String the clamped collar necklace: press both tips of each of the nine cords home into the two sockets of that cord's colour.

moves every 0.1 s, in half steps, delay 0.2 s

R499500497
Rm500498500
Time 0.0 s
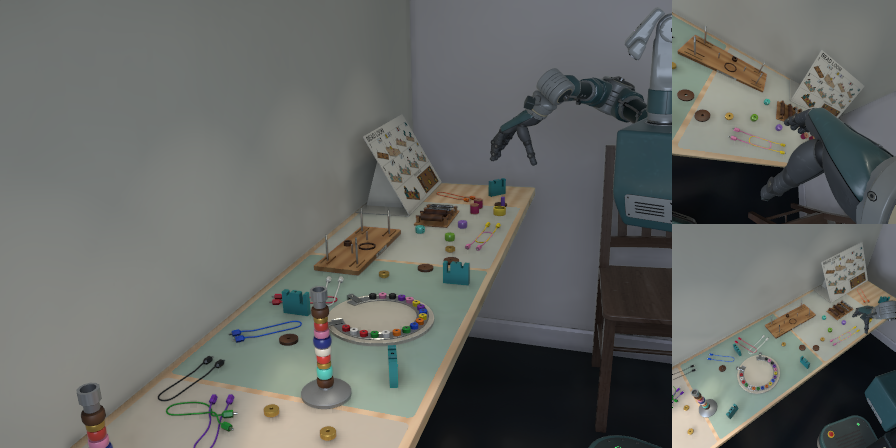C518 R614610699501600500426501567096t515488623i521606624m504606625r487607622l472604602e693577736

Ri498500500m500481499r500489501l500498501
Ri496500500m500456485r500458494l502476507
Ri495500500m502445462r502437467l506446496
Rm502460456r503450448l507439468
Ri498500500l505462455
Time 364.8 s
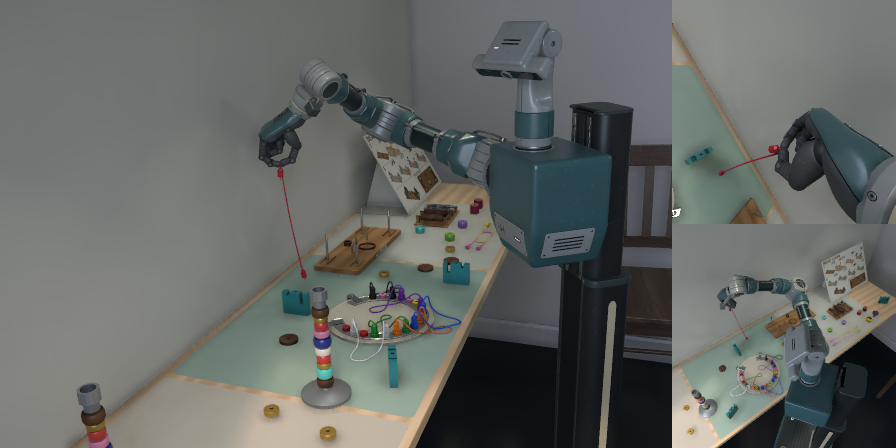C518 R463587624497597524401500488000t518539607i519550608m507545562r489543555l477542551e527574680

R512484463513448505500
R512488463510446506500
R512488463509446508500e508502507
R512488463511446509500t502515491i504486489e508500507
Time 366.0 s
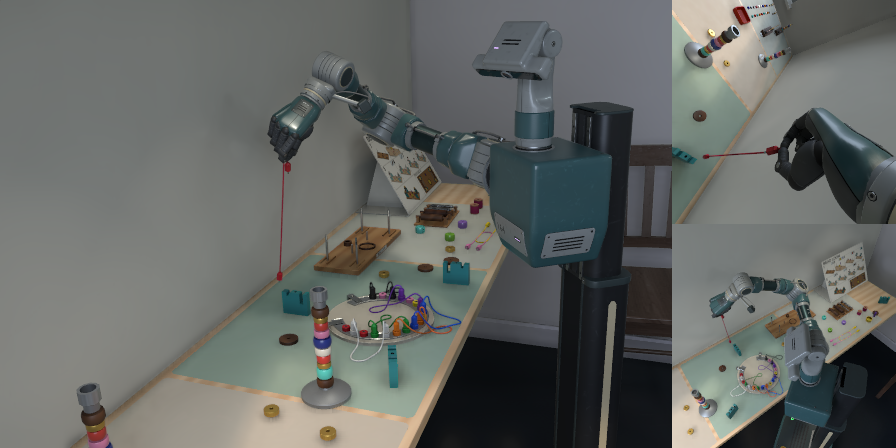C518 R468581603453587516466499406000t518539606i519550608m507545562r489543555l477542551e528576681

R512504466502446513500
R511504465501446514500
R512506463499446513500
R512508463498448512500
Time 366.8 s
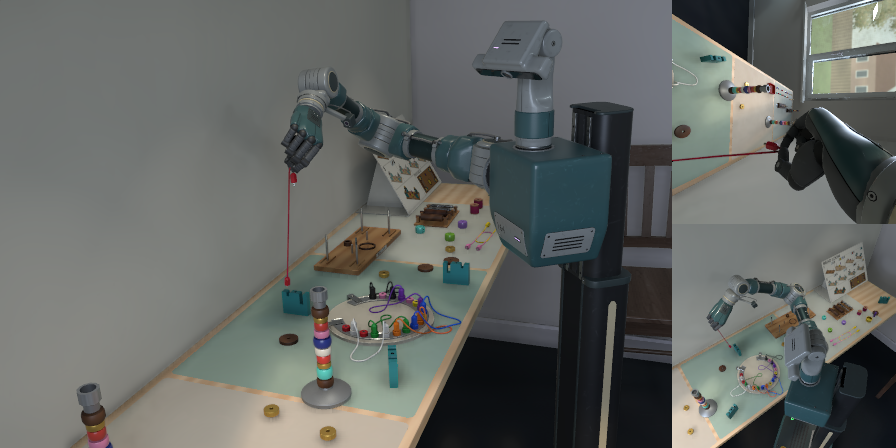C518 R472583587441576473541499409000t518539606i519550608m507545562r489543555l477542551e525583680

R510506471495458509500
R509506475493462508500t503523483i505478480
R508504477494468506500t502519487i504482485m500501499r500501499l501500499
R508504482495474504500t502515491i504485489m500501498
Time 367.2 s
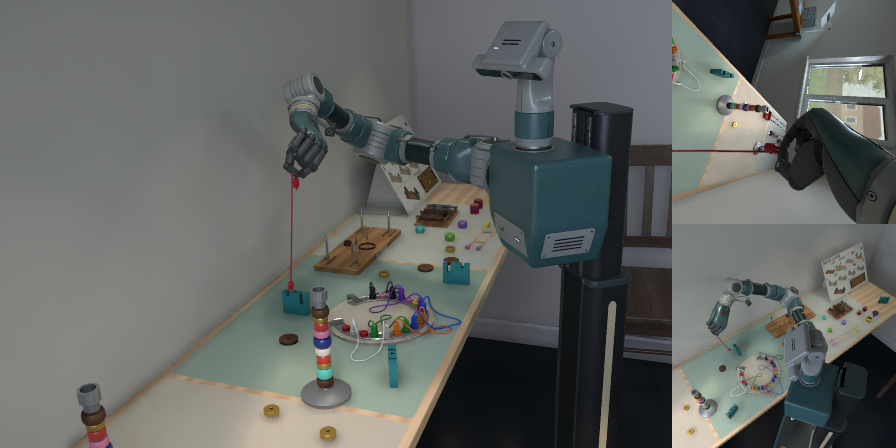C518 R474584580449571451568499427000t518539606i519550608m507545562r489543555l477542551e521587676

R507502483498478503500t501512493i503487491m500501499
R507502488498482503500
R505500491499488502500i503487490m500499501r500500501l500500501
R503500495499494502500
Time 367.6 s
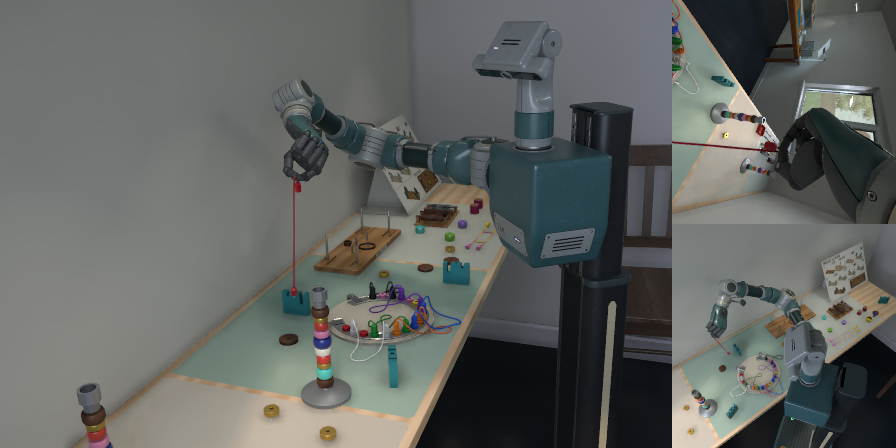C518 R475585576457568440581500441000t518539607i519550609m507546561r490544555l478542550e517590672

hold
R504500498m500500501
R504500498500500500500
hold
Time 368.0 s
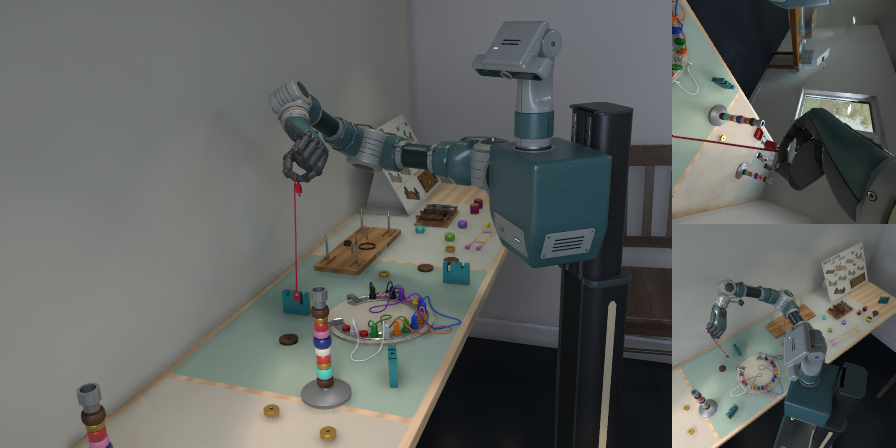C518 R475585575459567438583500445000t518539607i519550609m507545562r490544556l478542551e516591670

hold
hold
hold
hold
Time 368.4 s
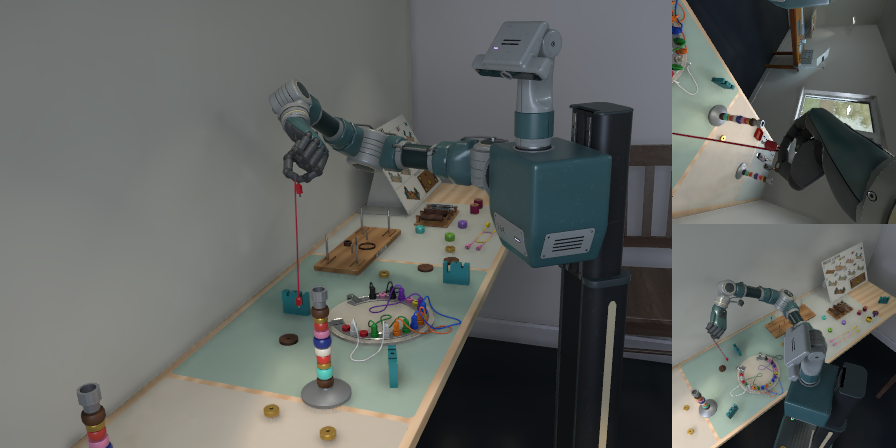C518 R475585575459567438583500445000t518539607i519550609m507545562r490544556l478542551e516591670

hold
hold
hold
hold
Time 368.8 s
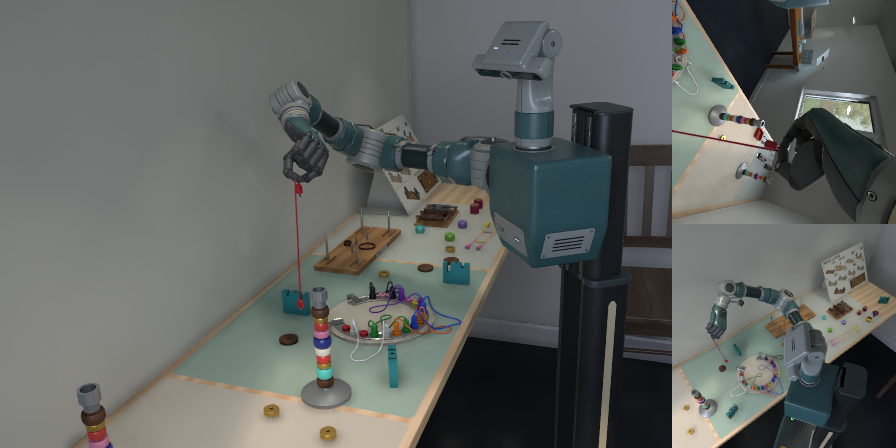C518 R475585575459567438583500445000t518539607i519550609m507545562r490544556l478542551e516591670

hold
hold
hold
hold
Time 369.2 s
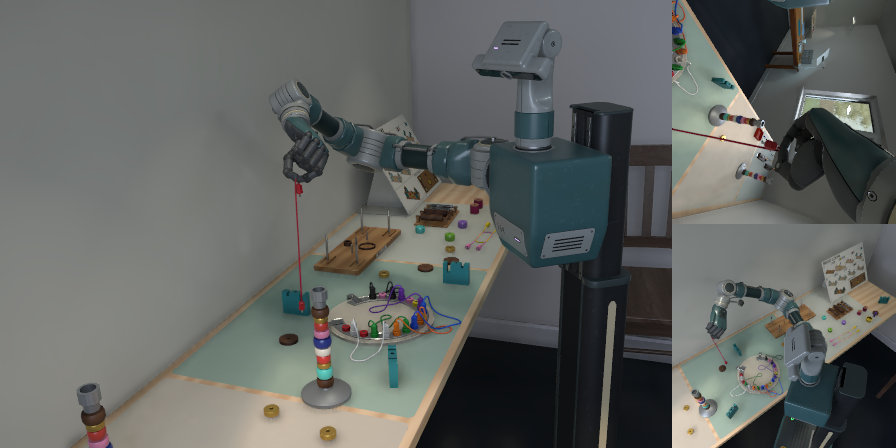C518 R475585575459567438583500445000t518539607i519550609m507545562r490544556l478542551e516591670

hold
hold
hold
hold
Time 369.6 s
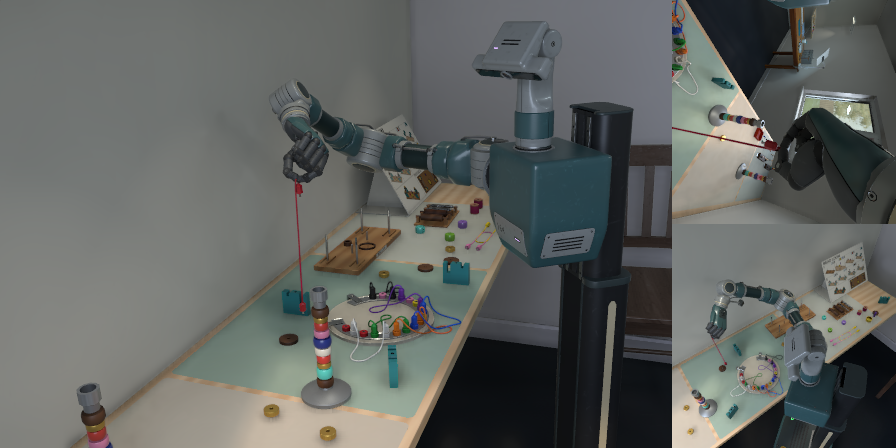C518 R475585575459567438583500445000t518539607i519550609m507545562r490544556l478542551e516591670

hold
hold
hold
hold
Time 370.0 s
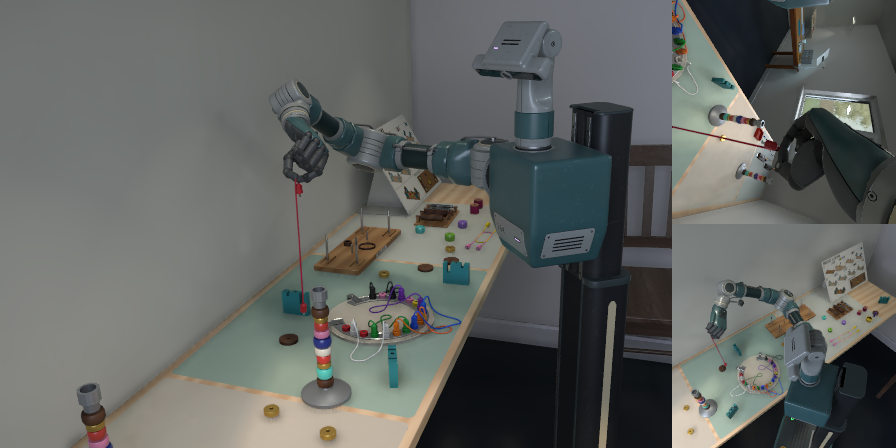C518 R475585575459567438583500445000t518539607i519550609m507545562r490544556l478542551e516591670

hold
hold
hold
hold
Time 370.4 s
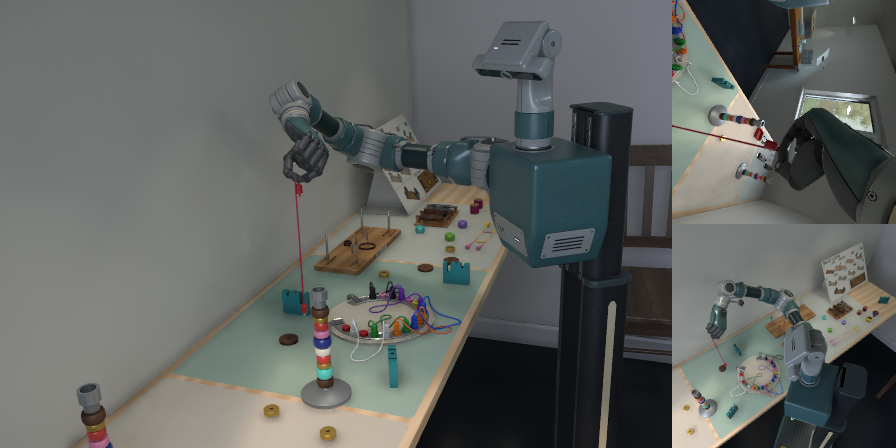C518 R475585575459567438583500445000t518539607i519550609m507545562r490544556l478542551e516591670

hold
hold
hold
hold
hold
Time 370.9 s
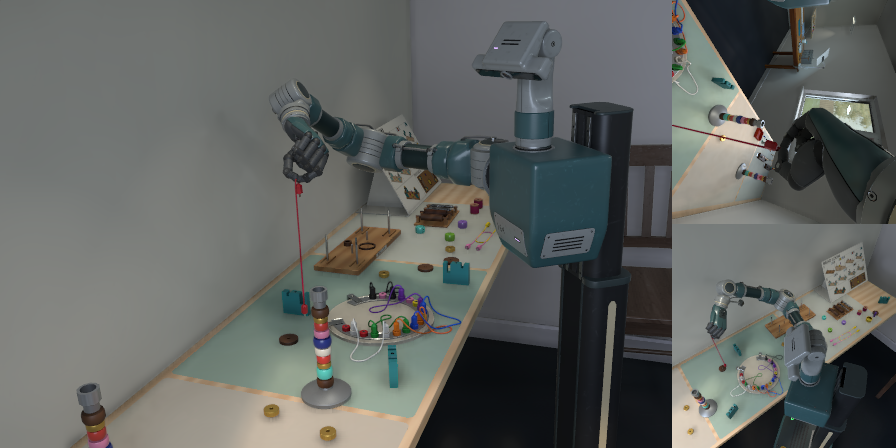C518 R475585575459567438583500445000t518539607i519550609m507545562r490544556l478542551e516591670

R504510498
R503522495e505508507
R504538493e507510508
R506548490
R507560483
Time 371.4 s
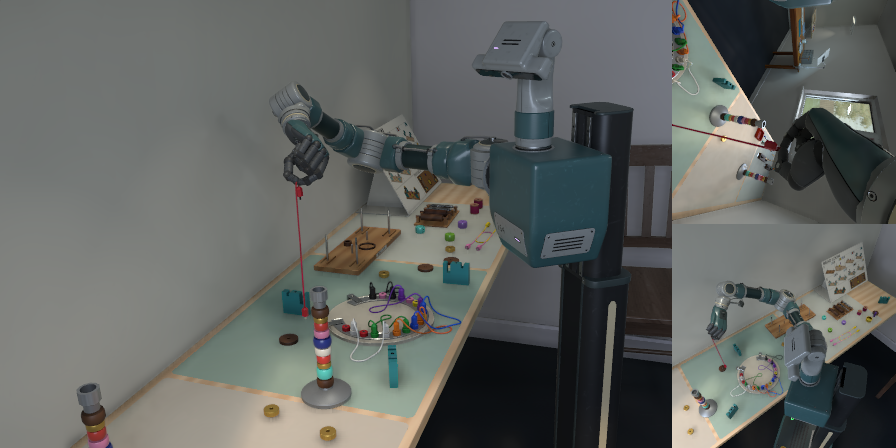C518 R476588575459567438583500445000t518539607i519550609m507545562r490544556l478542551e517592672

R508562474
R512556463
R518544453
R522528441e487506483
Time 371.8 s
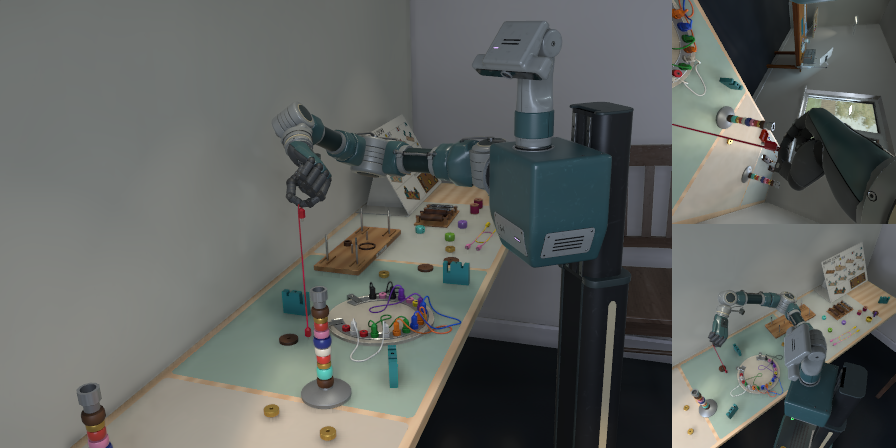C518 R476599572459567438583499445000t518539607i519550609m507545562r490544556l478542551e518596672

R524516433
R524508429
R525506427
R526504425
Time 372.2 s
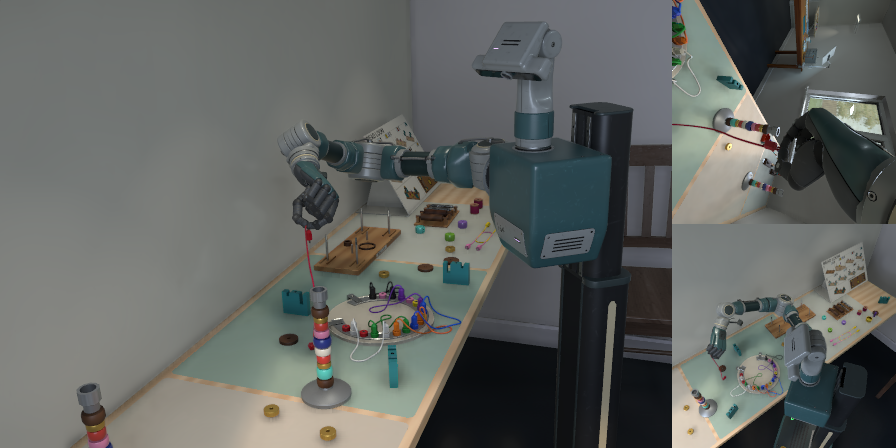C518 R480606561459567438583500445000t518539607i519550609m507545562r490544556l478542551e515598668

R528502426
R527508428e477494459
R524516433
R522530441
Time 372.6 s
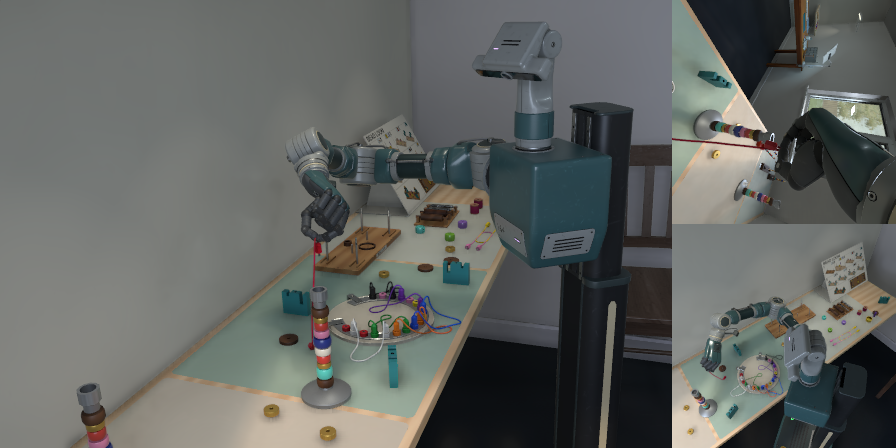C518 R485607546459567438583500445000t518539607i519550609m507545562r490544556l478542551e509598659

R521544450
R518560471
R519570495e508534509
R519580522e521540532
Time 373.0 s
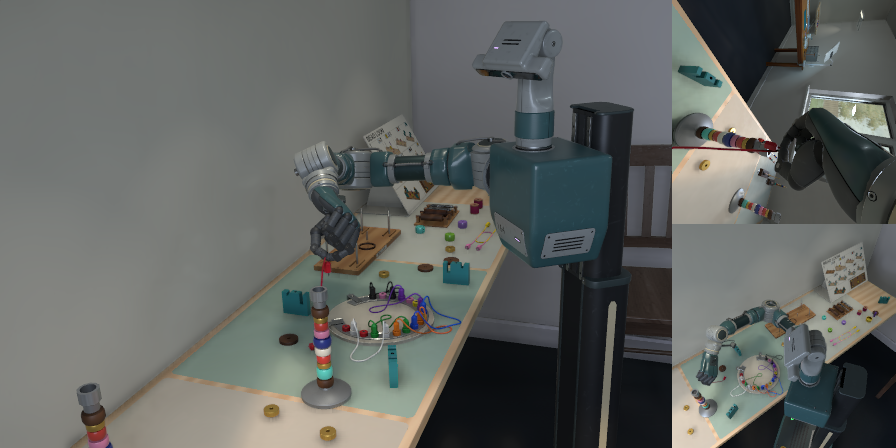C518 R490613534459567438583500445000t518539607i519550609m507545562r490544556l478542551e505599651

R522584542e531540550
R525586565e545542567
R526582579e557538578
R528578585e563530579
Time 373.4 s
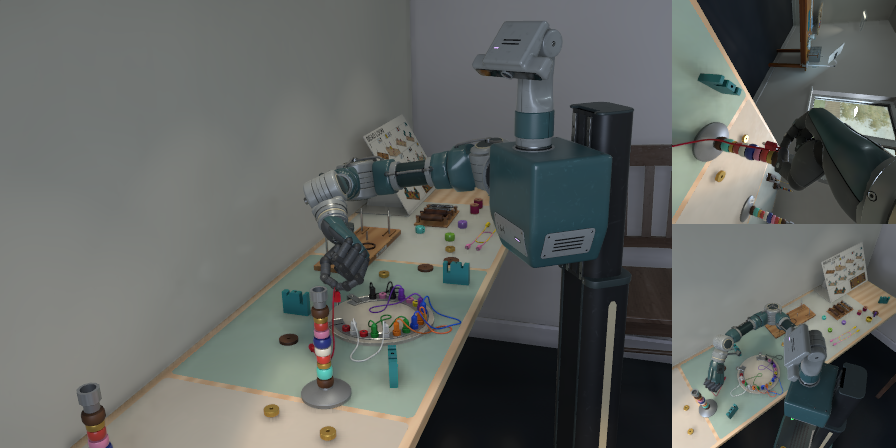C518 R493629537459567438583500445000t518539607i519550609m507545562r490544556l478542551e509607656

R529574583e566522574
R530566581e568512571
R529556579
R526542568
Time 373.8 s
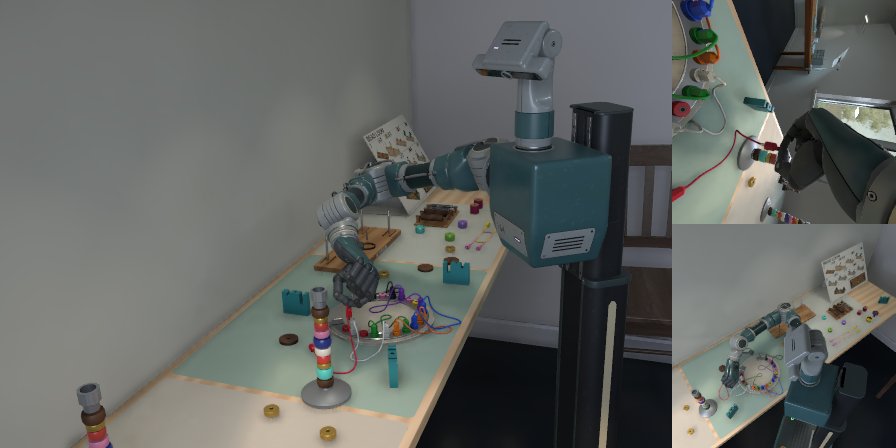C518 R499645554459566437583499445000t518539607i519550609m507545562r490544556l478542551e521613672

R524532555
R520520539
R515512527502500501500
R508506514
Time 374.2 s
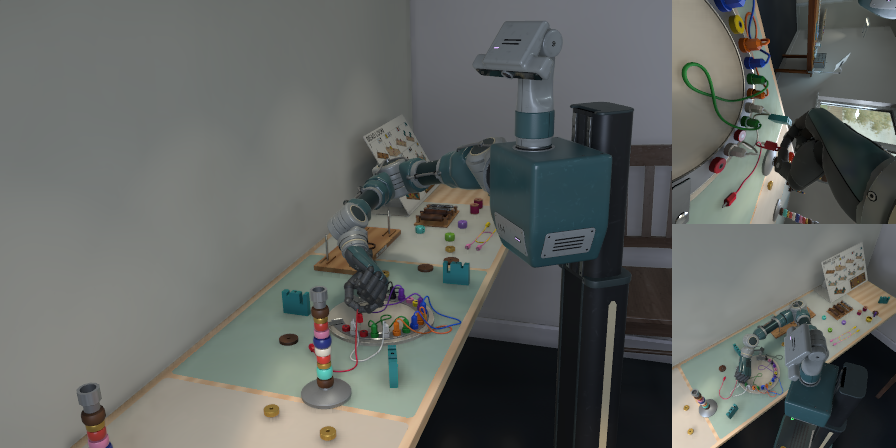C518 R504655569459566437583499445000t518539607i519550609m507545562r490544556l478542551e534613684

hold
R503500499
hold
hold
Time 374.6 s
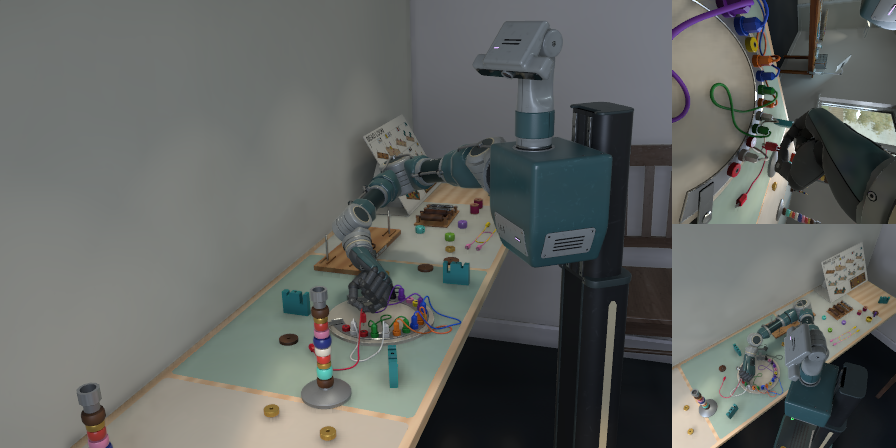C518 R506657573459567438583500445000t518539607i519550609m507545562r490544556l478542551e537612687

hold
hold
hold
R501504498
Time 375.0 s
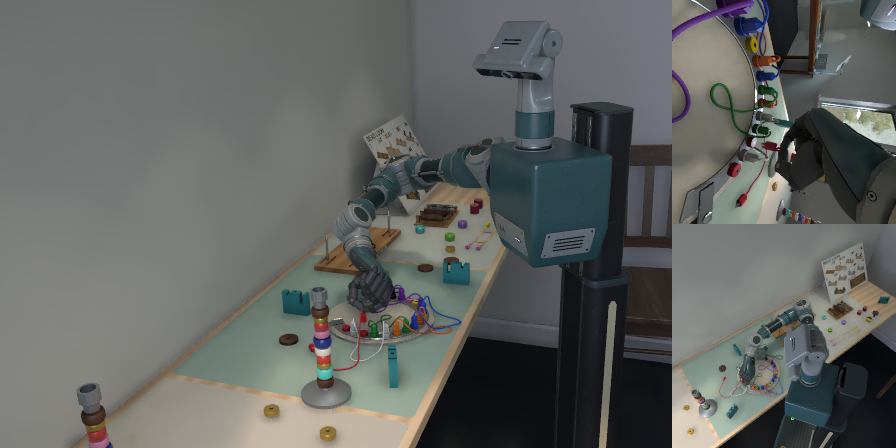C518 R506657573459567438583500445000t518539607i519550609m507545562r490544556l478542551e537612687

R502510497
R502512497
R502510497
R502508497
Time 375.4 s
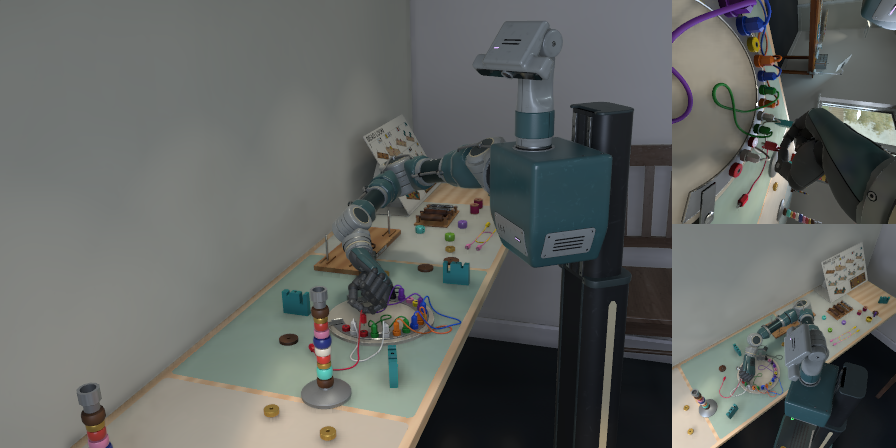C518 R506658573459567438583500445000t518539607i519550609m507545562r490544556l478542551e537613687

R502508497
R501506498
R501504498
R502504497
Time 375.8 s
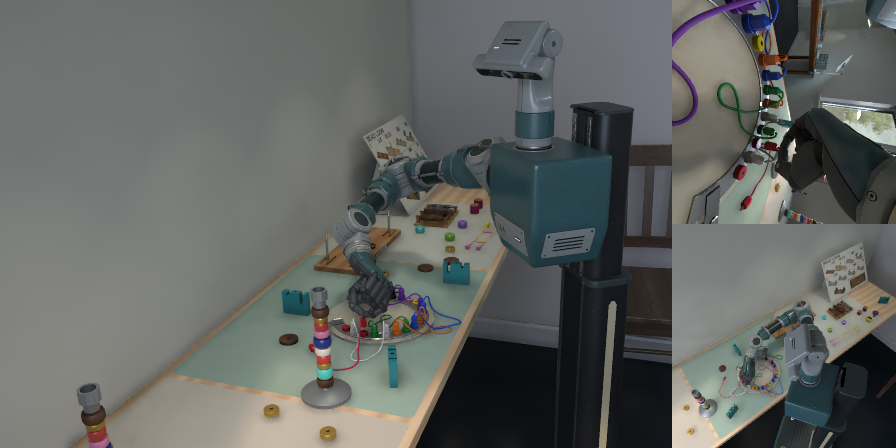C518 R506660573459567438583500445000t518539607i519550609m507545562r490544556l478542551e537614686

R502506497
R501510498
R501512498
R503512499
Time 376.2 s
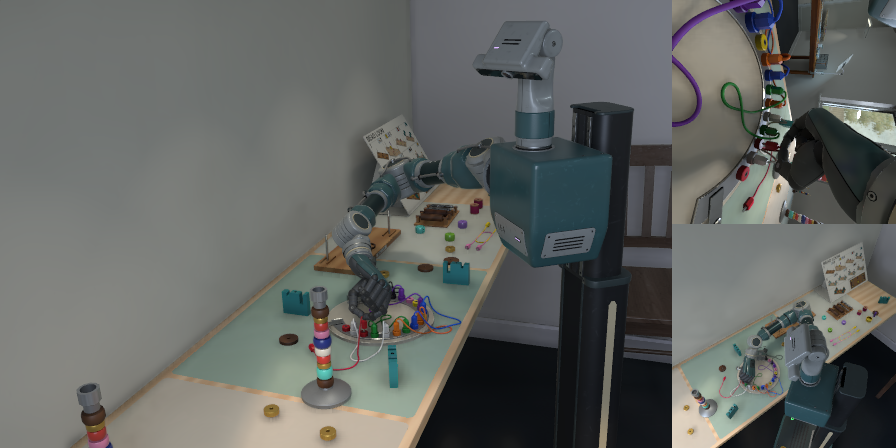C518 R505661572459567438583500445000t518539607i519550609m507545562r490544556l478542551e537614686

R503512499t502516490i504485488
Rt502518488i504483486
R501508498t503520486i505481483
Rt503522484i505479481
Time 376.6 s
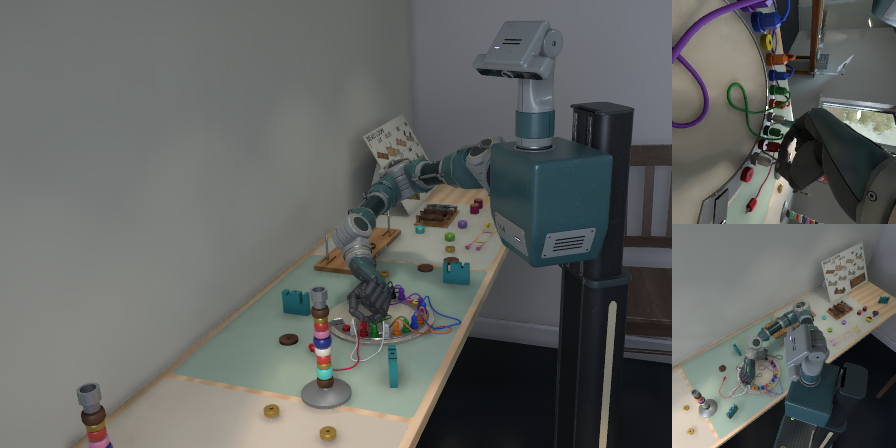C518 R505662573459566438583500445000t518539606i519550608m507545562r490544556l478542551e537615686

Rt504524482i506477479
R501508498t504525481i506477478
R501516498
R500524500
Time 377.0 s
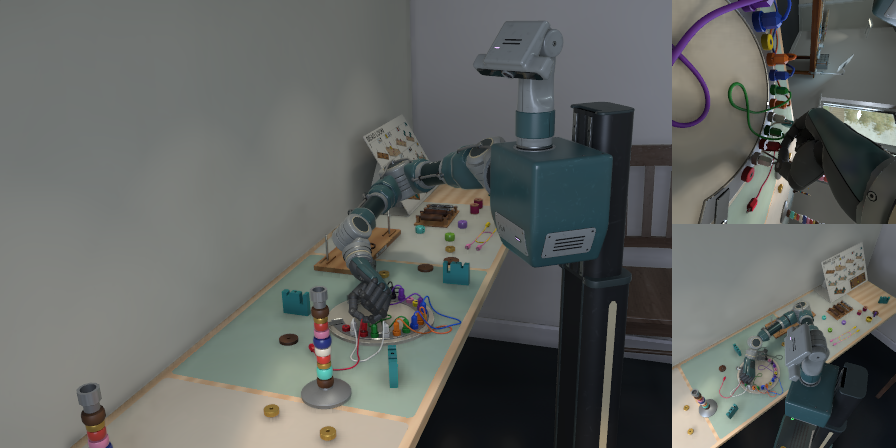C518 R505662572459567438583500445000t518539606i519550608m507545562r490544556l478542551e537615686

R500526500
R502524501
R503524502503500499500
R503522502
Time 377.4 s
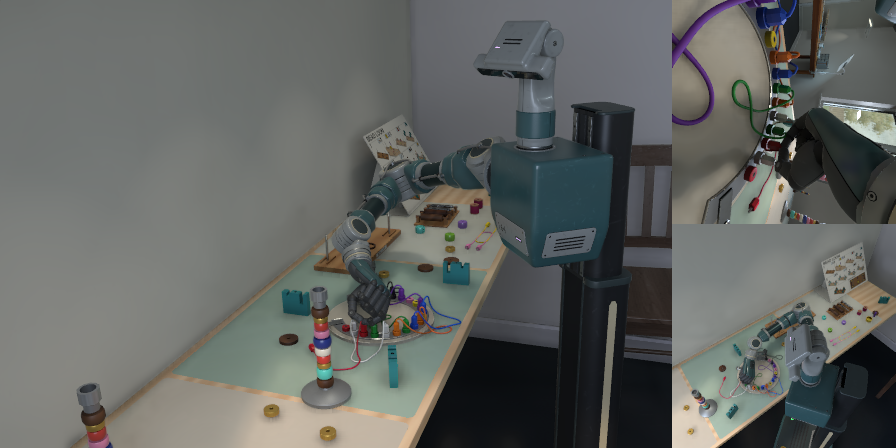C518 R505664572459566437583500445000t518539606i519550608m507545562r490544556l478542551e537616685

R503512502i506476479
R506502501
R506494501
R506486501
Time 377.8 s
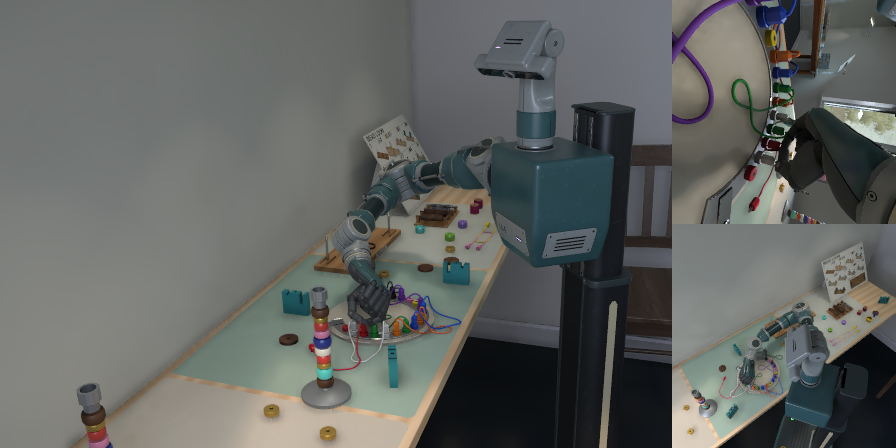C518 R505664572459567438583501445000t518539606i519551608m507545562r490544556l478542551e536616685

Re502488505
R505492498t504523483i506478480
Rt503520486i505481484
Rt503522484i505479481
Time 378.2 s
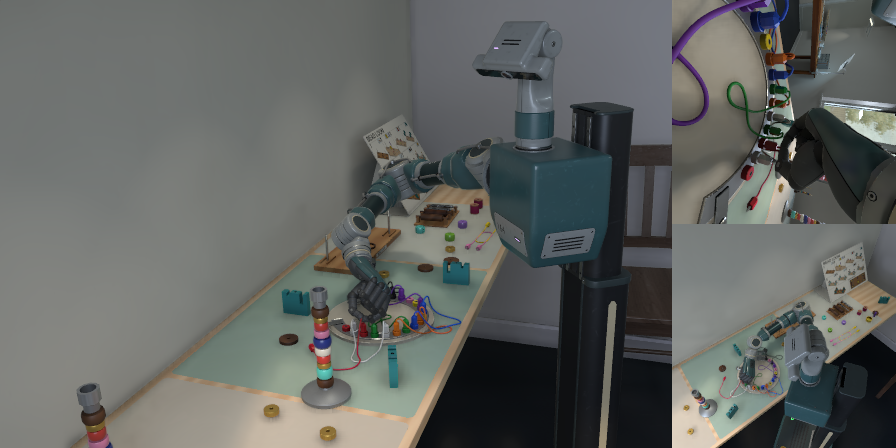C518 R505662573459567438583500445000t518539606i519550608m507545562r490544556l478542551e537615686

Rt504524482i506477479
Rt504525481i506476478
Ri506477478
R503498499t502518487i504484485m500500502r500499502l501499502
